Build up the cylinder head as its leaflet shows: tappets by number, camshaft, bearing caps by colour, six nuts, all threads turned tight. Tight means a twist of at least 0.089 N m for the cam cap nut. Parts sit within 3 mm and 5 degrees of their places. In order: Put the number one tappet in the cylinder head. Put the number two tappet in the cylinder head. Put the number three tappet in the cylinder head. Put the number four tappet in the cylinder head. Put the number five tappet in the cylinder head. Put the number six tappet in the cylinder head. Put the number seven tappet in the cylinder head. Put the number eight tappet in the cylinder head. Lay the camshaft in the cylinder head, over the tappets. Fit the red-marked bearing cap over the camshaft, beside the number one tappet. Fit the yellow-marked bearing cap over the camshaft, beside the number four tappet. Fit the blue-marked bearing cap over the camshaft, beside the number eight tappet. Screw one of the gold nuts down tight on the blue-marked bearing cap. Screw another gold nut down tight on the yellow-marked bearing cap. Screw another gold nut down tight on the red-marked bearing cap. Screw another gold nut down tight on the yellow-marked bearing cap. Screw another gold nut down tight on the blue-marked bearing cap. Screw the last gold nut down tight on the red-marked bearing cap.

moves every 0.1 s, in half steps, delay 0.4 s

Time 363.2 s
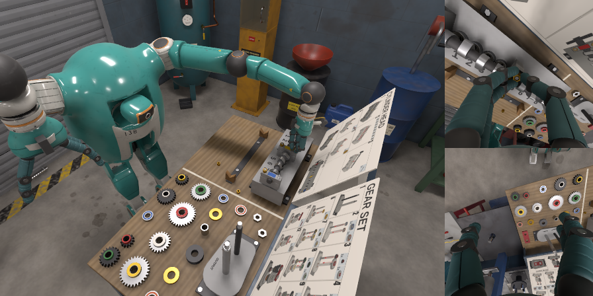C545 R415605333501600500569499573126t500425646i512574647m488574647e346573344 L571664417500600500494500400001t500510646i512492647m488492646e516606467

L502500505498620499500
L502500505498618499500
L503500504498618499500
L503500504498618499500
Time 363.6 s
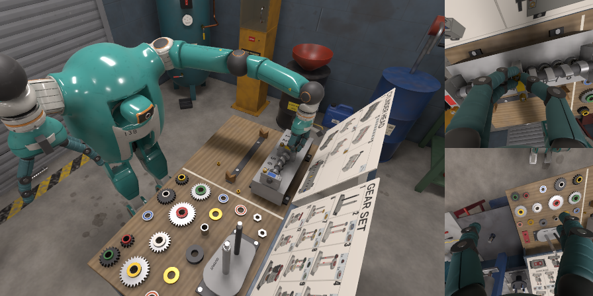C545 R415605333501600500569499573126t500425646i512574647m488574647e346573344 L570664417500600500418500442001t500510646i512492647m488492646e516606469

L503500504498610499500
L504500502498570499500
hold
hold
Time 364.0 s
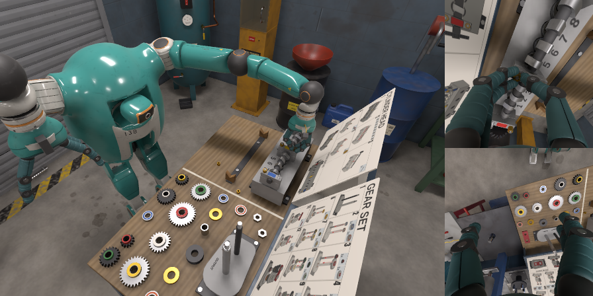C545 R415605333501600500569499573126t500425646i512574647m488574647e346573344 L570664418499600500404499527001t500510646i512492647m488492646e517606470

hold
L503500499501452498500t500495498i500503498m500502499
L501500498503404499500t500499500i500501500m500501500
L501498498502386501500t500502500i500498500m500498500
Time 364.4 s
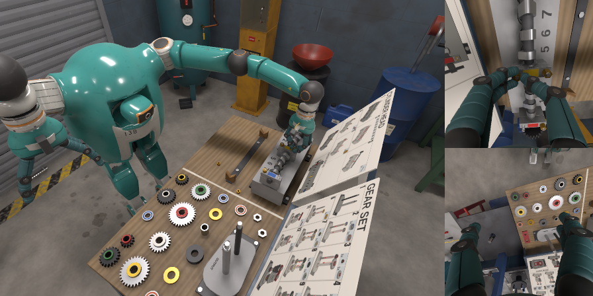C545 R415605333501600500569499573126t500425646i512574647m488574647e346573344 L570664418499600500424500565001t500510646i512492647m488492646e517606470

L504498497502384501500t500503500i500497500m500497500
L504496497502384501500t500504500i500496500m500496500
L501496498500386500500t500505499i500492500m500494500
L501498498501386498500t500504499m500496501
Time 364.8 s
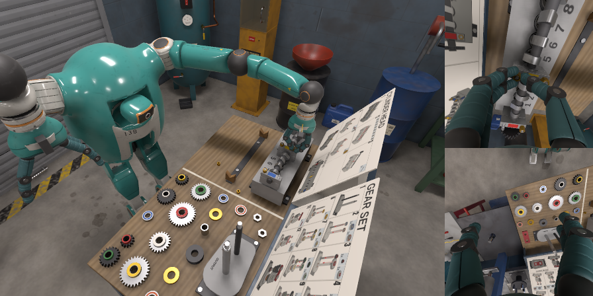C545 R415605333501600500569499573126t500425646i512574647m488574647e346573344 L570664418500600500403500525002t500511646i512491647m488491646e517606470

L503500499502386501500i500496499m500497500
L501500498502386501500t500501500i500499500
L503500499502386501500m500499500
L503500499502388501500t500499500
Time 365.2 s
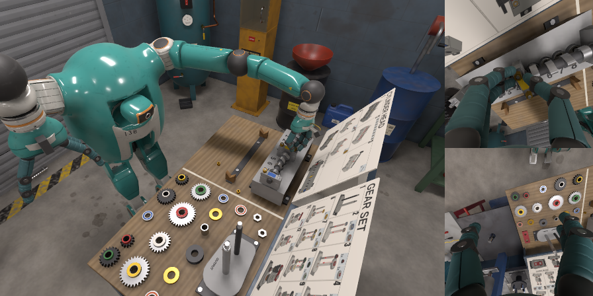C545 R415605333501600500569500573126t500425646i512574647m488574647e346573344 L571664418500600500419500442013t500516646i512486647m488486646e517606469

L502500501502386501500
L502500501502386501500
L502500501502386501500
L500500500502388501500
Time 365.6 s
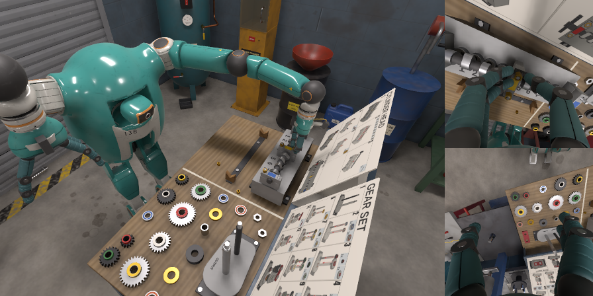C545 R415605333501600500569500573126t500425646i512574647m488574647e346573344 L571664418500600500491500400017t500518646i512483647m488484646e516606468

L501500503502386501500
L501500503502386501500e502490505
L501500503502386501500
L499500502502386501500
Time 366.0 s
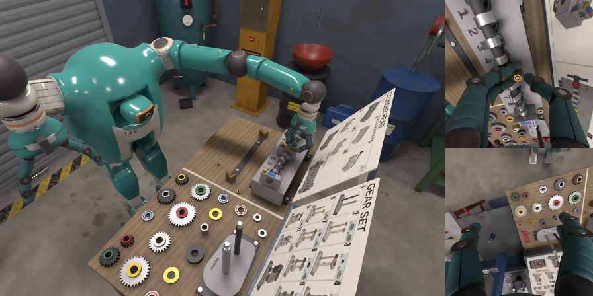C545 R415605333501600500569500573126t500425646i512574647m488574647e346573344 L572664418500600500570500429016t500517646i512484647m488484646e516606467

L499498502502386501500
L498500504502386501500
L498500504502386501500
L497502501502386501500
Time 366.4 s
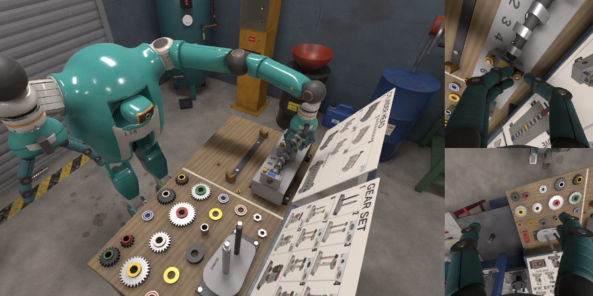C545 R415606333501600500569500573126t500425646i512574647m488574647e346573343 L572664418500600500600500506016t500517646i512484647m488484646e516604468

L497502501502386501500
L497504501502386501500
L498504499502394501500
L500502500500434500500
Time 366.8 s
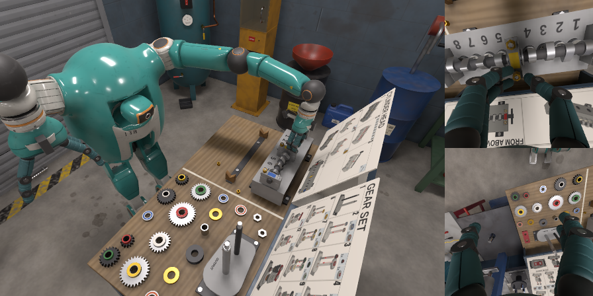C545 R415605333501600500569500573126t500425646i512574647m488574647e346573343 L572664419500600500560500580016t500517646i512484647m488484646e517604469

L500500500500476500500
hold
hold
L500500500500484500500t500496500i500505500m500504500
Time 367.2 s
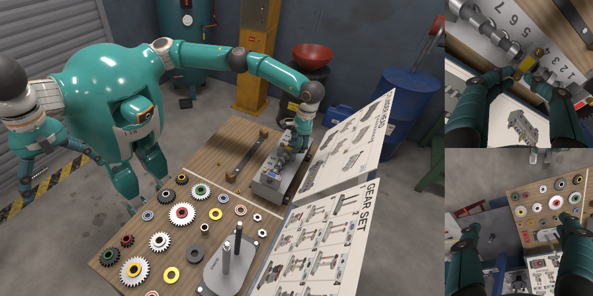C545 R415605333501600500569500573126t500425646i512574647m488574647e346573343 L571665419500600500485500599016t500517646i512484647m488484646e517603470

L500498500500468500500t500495500i500506500
L500498500500468500500t500495500i500506500m500505500
L500500500500474500500t500501500i500506500m500505500
Li500501499m500505500
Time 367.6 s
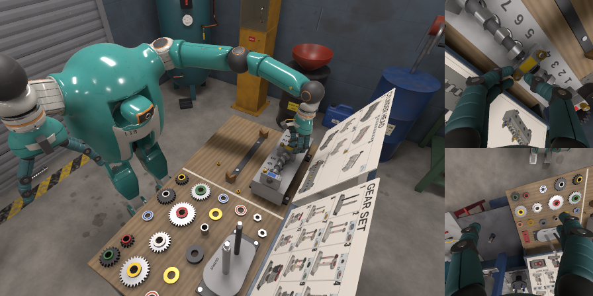C545 R415605333501600500569500573126t500425646i512574647m488574647e346573343 L571664419500600500479500598016t500517646i512484647m488484646e517603470

L500500500500508500500m500505500
L502500501500552500500i500500499m500505500
L502500501498596499500t500498499i500503499m500501499
L502500501498614499500t500494498i500506498m500502498
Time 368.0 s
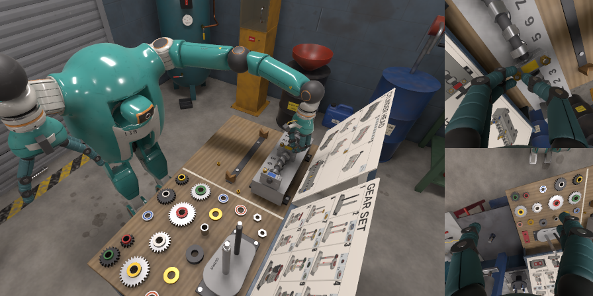C545 R415605333501600500569500573126t500425646i512574647m488574647e346573343 L571664419500600500459500591007t500513646i512489647m488490647e517603470

L502500501498618499500t500491497i500508498m500504498
L502500501498618499500i500508497m500505498
L502500501499618497500i500508497
L500500500499620497500i500509497
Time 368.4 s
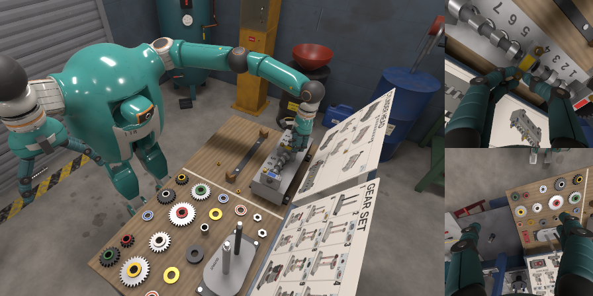C545 R415606333501600500569500573126t500425646i512574647m488574647e346573343 L571664419500600499506501600006t500514645i512489647m488493646e517603470

L502500501500620500500
L502500501500618500500t500494497m500505498
L502500501499618497500
L502500501498618499500
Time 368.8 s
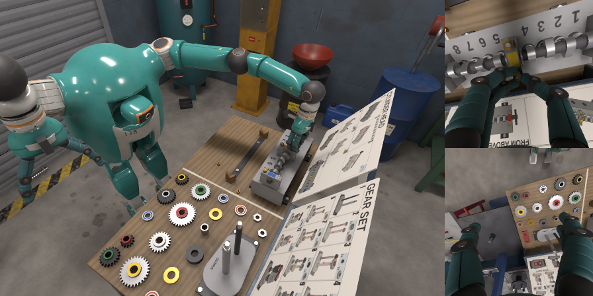C545 R415605333501600500569500573126t500425646i512574647m488574647e346573343 L572664418500600499582500558002t500511645i512490647m488494646e517604469

L502500501498620499500
L502500501499618497500
L502500501499618497500
L502500501498618499500
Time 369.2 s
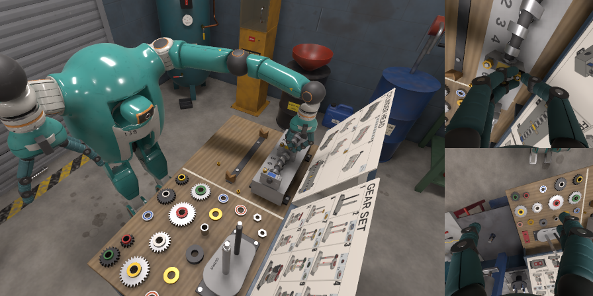C545 R415606333501600500569499573126t500425646i512574647m488574647e346573343 L572664418500600500596500472002t500511644i512491647m488494646e516605468

L501500503498618499500
L501500503498620499500
L502500501498620499500
L502500501498620499500
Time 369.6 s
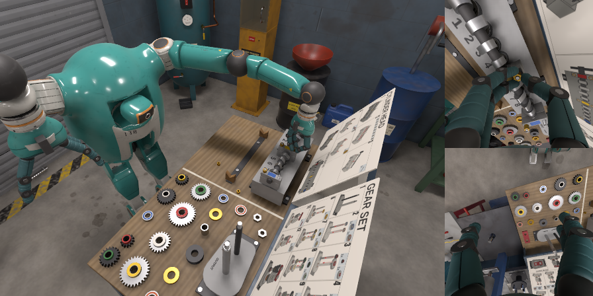C545 R415605333501600500569499573126t500425646i512574647m488574647e346573343 L571664417500600500538500408002t500511644i512491646m488494646e516605468

L501500503498618499500
L501500503498618499500
L501498503498618499500
L501498503498618499500t500492497i500505498m500503498
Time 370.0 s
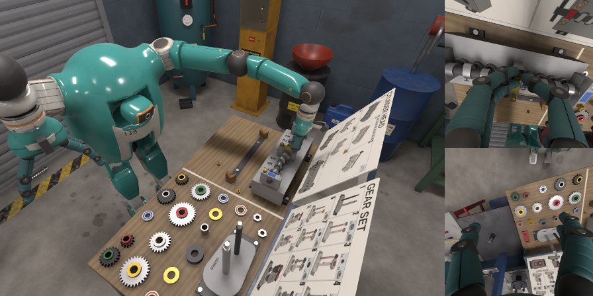C545 R415605333501600500569499573126t500425646i512574647m488574647e346573343 L571665418499600500451500413002t500512645i512492646m488495646e516606468

L501500503498618499500
L501498503498618499500
L501498503498612499500
L501498503498568499500
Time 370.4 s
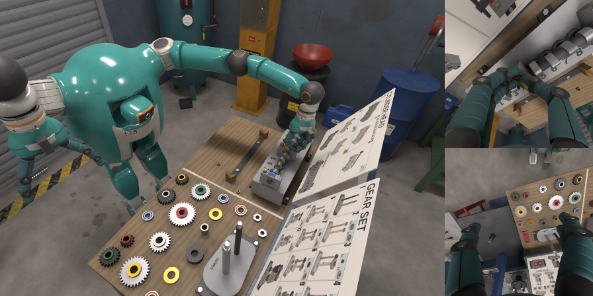C545 R415606333501600500569499573126t500425646i512574647m488574647e346573343 L571665418500600500401500483002t500512645i512492646m488495646e517606469

L500498500500524500500
L500500500500504500500
Lt500494498m500502500
Lt500495498i500505498m500501500
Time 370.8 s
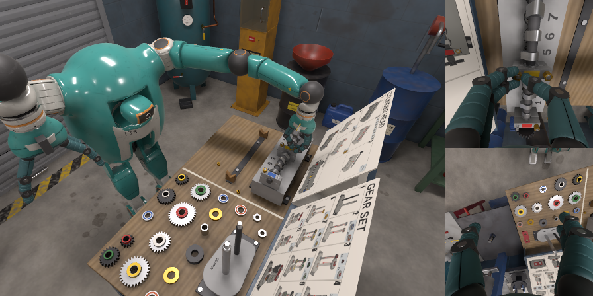C545 R415605333501600500569499573126t500425646i512574647m488574647e346573343 L571665418500600500421500561002t500512645i512492647m488495645e517606471

L500498500500492500500t500496499i500504499
L500500500502452501500t500499500i500501500m500501500
L501500498502410501500t500501500i500499500m500500499
L501498498502390501500t500502500i500498500m500498500
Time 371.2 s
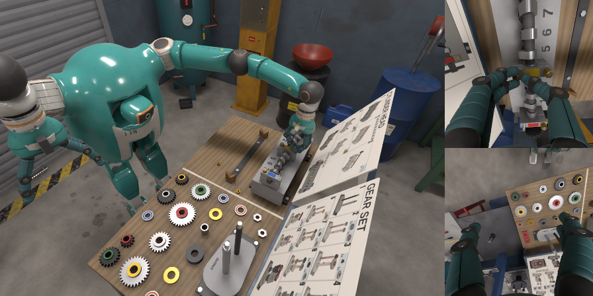C545 R415605333501600500569499573126t500425646i512574647m488574647e346573343 L571665418500600500424500565002t500512645i512491647m488494646e518606471

L501498498500386500500t500503499i500496499m500497499
L499496497500386500500t500503500i500496500m500496500
L501496498502386501500t500503500i500496500
L501498498502386501500t500501500m500498500
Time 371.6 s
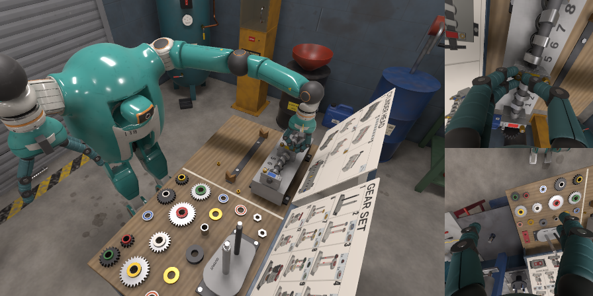C545 R415605333501600500569499573126t500425646i512574647m488574647e346573343 L571664418500600500403500524004t500513645i512491647m488494646e517606470

L501500498502386501500t500499500i500497500m500496500
L503500499502386501500t500499500m500496501
L503500499502386501500m500496501
L503500499500388500500t500501500
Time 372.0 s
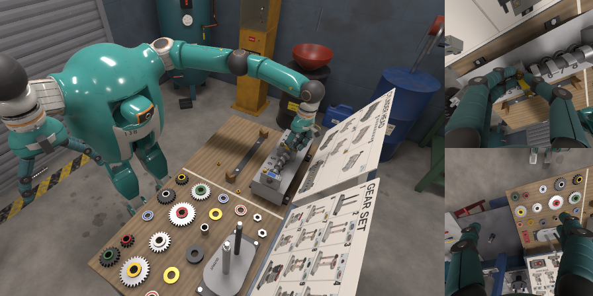C545 R415605333501600500569500573126t500425646i512574647m488574647e346573343 L571664418500600500419500442012t500517645i512487647m488490646e517606469

L503500499500386500500
L502500501502386501500m500499500
L501500503502388501500e496492494
L501500503502386501500m500499500
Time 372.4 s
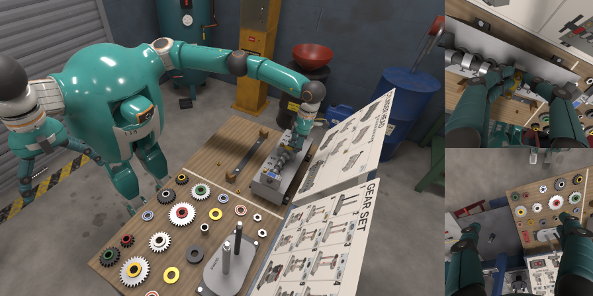C545 R415606333501600500569500573126t500425646i512574647m488574647e346573343 L571664418500600500491500400014t500516645i512484647m488486646e516606468

L501498503502386501500
L499504502502386501500
L502500501502386501500
L501498503502386501500
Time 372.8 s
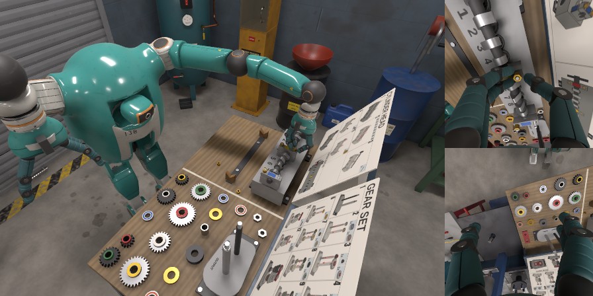C545 R415605333501600500569500573126t500425646i512574647m488574647e346573344 L572664418500600500570500428015t500517645i512484647m488485646e516605467

L497500501502386501500
L497500501502386501500
L499500502502386501500
L498500504500386500500
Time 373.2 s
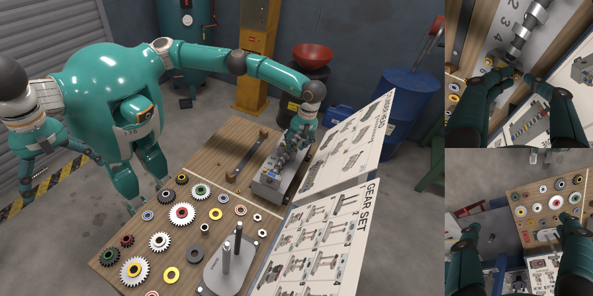C545 R415606333501600500569500573126t500425646i512574647m488574647e346573344 L572664418500600500600500506016t500517645i512484647m488484646e516604467

L497502501500386500500
L497504501502386501500
L498504499502394501500
L498502499502432501500
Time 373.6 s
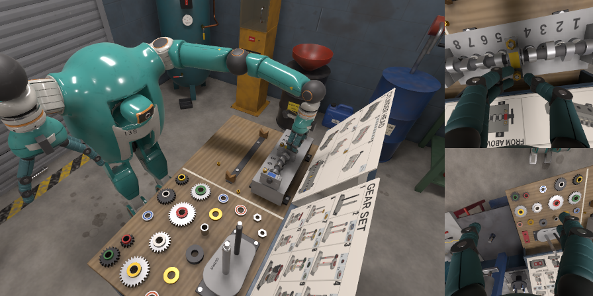C545 R415605333501600500569500573126t500425646i512574647m488574647e346573344 L572664419500600500560500580016t500517645i512484647m488484646e516604468

hold
hold
hold
L495500497500484500500t500496500i500505500m500505500
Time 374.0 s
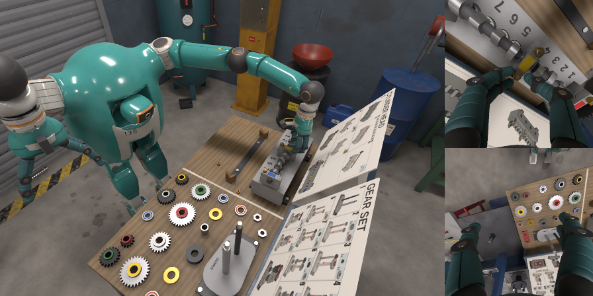C545 R415606333501600500569500573126t500425646i512574647m488574647e346573344 L571664419500600500486500599016t500517645i512484647m488484646e517603470

L490500493500466500500
L492500494500466500500t500496500i500505500m500505500
L497500496500474500500t500496501i500505500m500499500
Lt500501500i500505500
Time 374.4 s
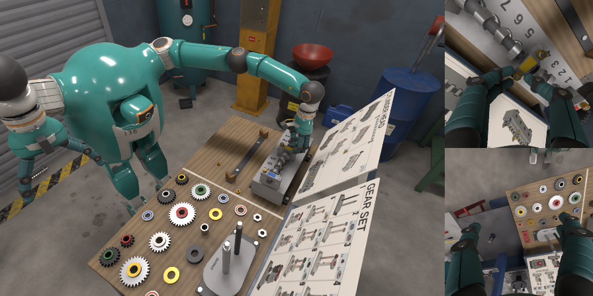C545 R415605333501600500569500573126t500425646i512574647m488574647e346573344 L571664419500600500480500598016t500517645i512484647m488484646e516603469

L498500499500500500500i500505500
Lt500497499i500501499m500503499
L502500501500508500500t500492498i500503498m500506498
L500500504498546499500t500490497i500504498m500508498
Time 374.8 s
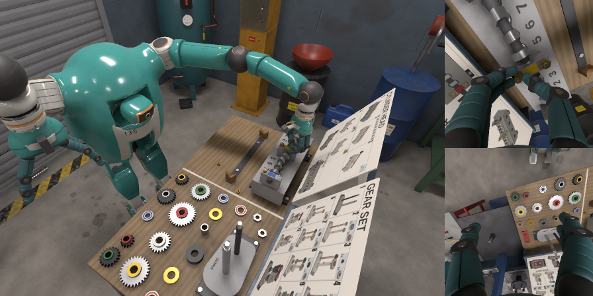C545 R415605333501600500569500573126t500425646i512574647m488574647e346573344 L570664418500600500459500591008t500513646i512490647m488486647e517603470

L499500506498586499500t500493498i500502499m500506498
L502500505498604499500t500493497i500502499m500507497
L502500505500608500500m500508497
L505500504500608500500t500493497i500502499m500508497
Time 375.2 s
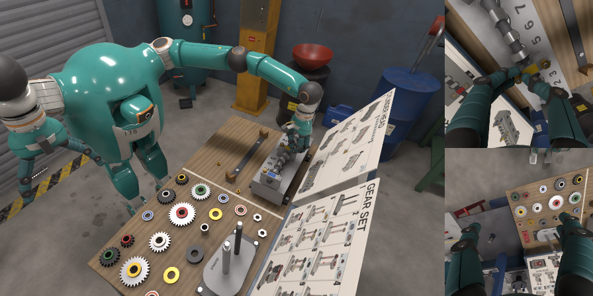C545 R415606333501600500569500573126t500425646i512574647m488574647e346573344 L569664418500600500466500594005t500512645i512494645m488486647e517603470

L505500504498608499500t500492497i500502499m500509497
L505500504498608499500t500492496i500502499
L505500503498608499500i500502499m500510496
L504500500500608500500m500511496
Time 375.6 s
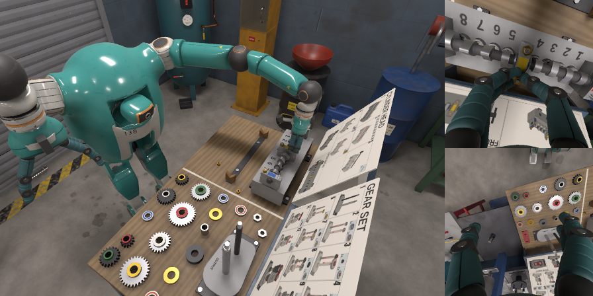C545 R415605333501600500569500573126t500425646i512574647m488574647e346573344 L570665419500600500542500591001t500510645i512497644m488487647e518603473

L504500500501608498500
L504500500498608499500
L505500498498608499500
L505498498498608499500
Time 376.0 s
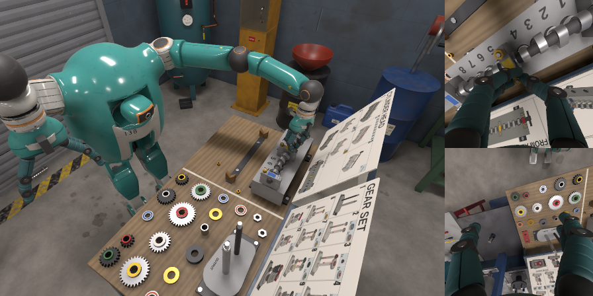C545 R415605333501600500569500573126t500425646i512574647m488574647e346573344 L571665420500600499595500532000t500509644i512498644m488487647e518604473

L504498497499610497500
L504500497499610497500
L502500496498608499500
L502500496500608500500
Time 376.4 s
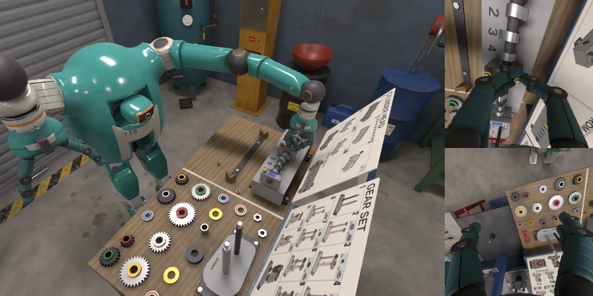C545 R415605333501600500569500573126t500425646i512574647m488574647e346573344 L572665419500600500588500453000t500510645i512498644m488487647e517605470

L500500496500608500500
L500500496498608499500
L500498496498608499500
L499500497499610497500
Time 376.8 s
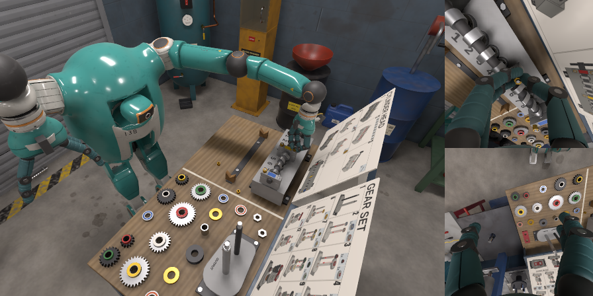C545 R415605333501600500569500573126t500425646i512574647m488574647e346573344 L573665418500600499526500403000t500510645i512499643m488488646e516606467

L497500496499610497500
L496500498498604499500
L496498500498596499500t500490496i500501500m500508497
L497498501498586499500
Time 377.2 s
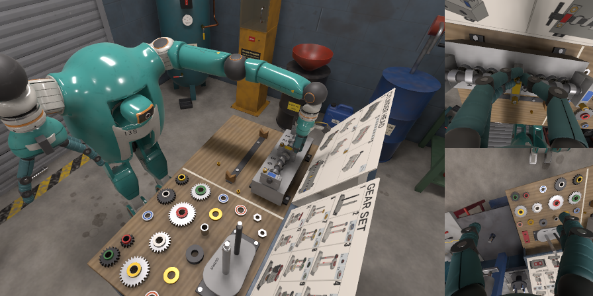C545 R415606333501600500569500573126t500425646i512574647m488574647e346573344 L572665417500600500447500415000t500510645i512499643m488488646e514607463

L497500501498572499500
L499500502500542500500
hold
hold
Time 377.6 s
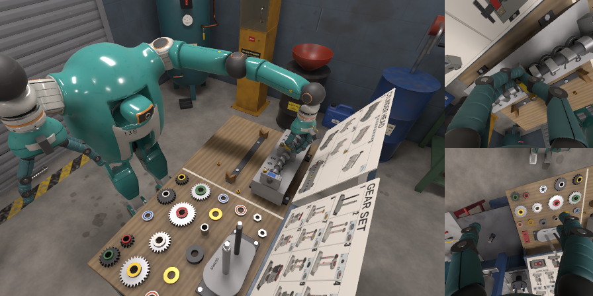C545 R415606333501600500569499573126t500425646i512574647m488574647e346573344 L571665416500600500403500475000t500510645i512499644m488488646e515606466

hold
Lt500493497m500506498
L502498501t500498499m500502499
Lt500501500i500499500m500499500
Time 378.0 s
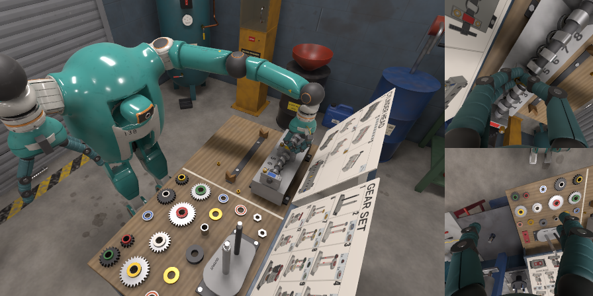C545 R415605333501600500569499573126t500425646i512574647m488574647e346573344 L571665416500600500400500501000t500510645i512499644m488488646e515606466

Lt500502500i500497500m500498500
Lt500503500i500496500m500497500
Lt500504500i500495501m500496500
Lt500505500i500490502
Li500490502m500499500
Lt500502500i500491502
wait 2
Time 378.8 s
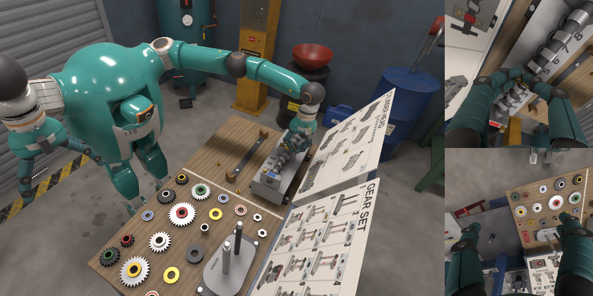C545 R415605333501600500569500573126t500425646i512574647m488574647e346573344 L571664417500600500400500501007t500514645i512496644m488485646e515606466

L500498500
L500496500500492500500i500499500
L503494499500456500500
L504494500500418500500
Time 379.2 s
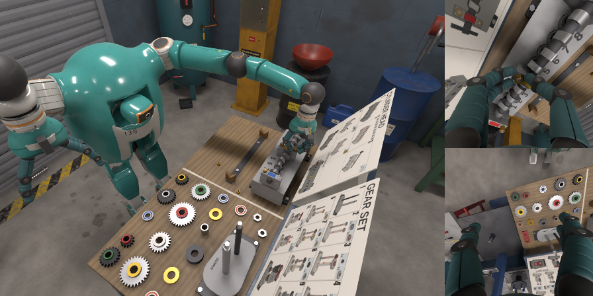C545 R415605333501600500569500573126t500425646i512574647m488574647e346573344 L571664417500600500400500501017t500518645i512485646m488483647e515606466

L505496503499400502500
L505498503501396503500
L505500503502396501500
L504500502502396501500
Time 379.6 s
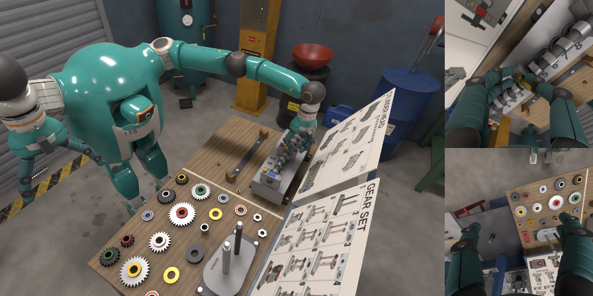C545 R415605333501600500569500573126t500425646i512574647m488574647e346573344 L571663416500600500402500478017t500518645i512484646m488483647e515606466

L504500506502394501500
L502500505502402501500
L500500504500440500500
L499500502500480500500
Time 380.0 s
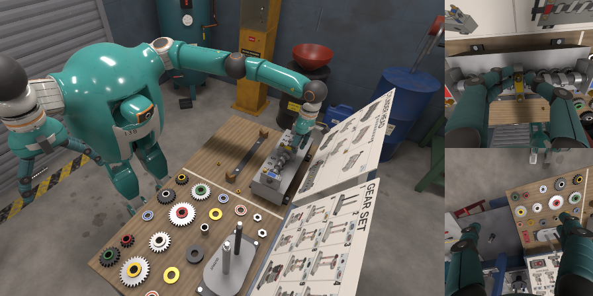C545 R415606333501600500569500573126t500425646i512574647m488574647e346573344 L573663417500600500446500416017t500518645i512484646m488483647e514606463

hold
hold
L499506497500514500500t500496500i500504500m500504500
L499510497500526500500t500495500m500505500
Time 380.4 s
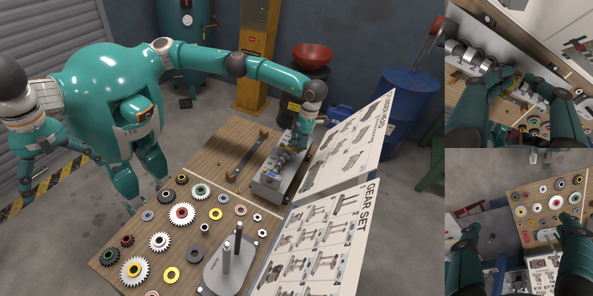C545 R415605333501600500569500573126t500425646i512574647m488574647e346573344 L573663418500600500500500400017t500518645i512484646m488483647e515606465

L499508497500528500500t500495500i500504500m500505500
L499502497500526500500t500495500i500505500m500505500
L498500499500516500500t500499500m500501500
Lt500501500i500505500
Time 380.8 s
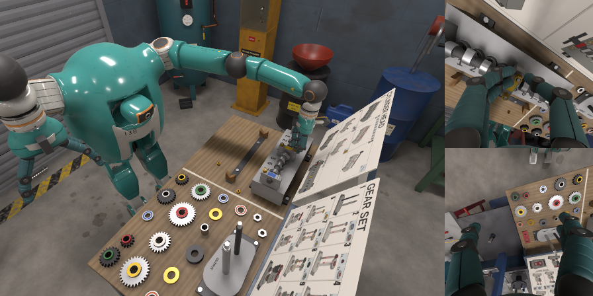C545 R415605333501600500569500573126t500425646i512574647m488574647e346573344 L573664418500600500493500400014t500516645i512485646m488485647e515606465

Li500505500m500500499
Li500505500
Lt500495498i500501499m500504499
Lt500488495i500505497m500510497
